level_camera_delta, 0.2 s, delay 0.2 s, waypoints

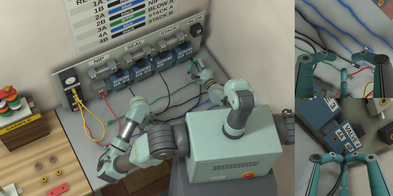R 223 1689 1216, -46 5 88, 79 -42 44, 5, tips 0 -10 133, 9 5 133, -10 6 133. L -38 1687 846, 1 99 13, 5 13 -99, 41, tips 0 29 132, 25 -14 133, -25 -14 133. Base. Camera 1761, -1 86 51, 100 1 0

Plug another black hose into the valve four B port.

R496500510500499500495t500511492i484491487m517491486 L500500500500501500499t500500500i500500500m499500500 B500500500
